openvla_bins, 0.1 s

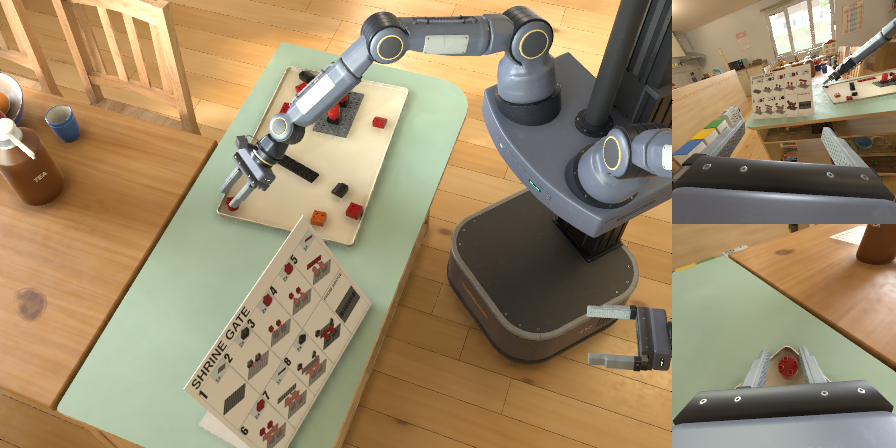R -261 -70 1806, -65 70 29, -52 -69 50, 42. L 464 198 1314, -96 -3 29, 25 -59 77, 110. Base. Camera 2220, -7 -55 -83

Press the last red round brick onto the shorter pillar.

128 131 133 128 128 128 97 128 128 128 128 128 128 255 128 128 128
